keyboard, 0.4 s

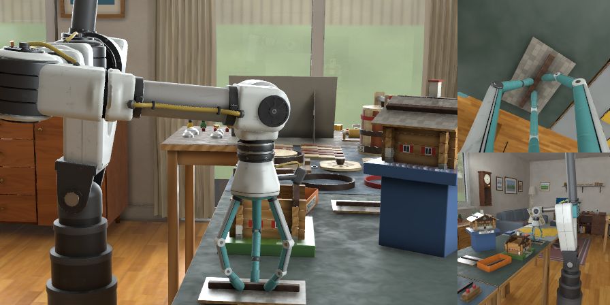R 45 400 1139, 0 100 0, -10 0 -100, 26, tips 0 -7 200, 23 13 199, -22 14 199. Base. Camera 425, 0 16 99, 100 -1 0

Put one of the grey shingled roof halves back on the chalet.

> d4 r26 w24 i2 x15
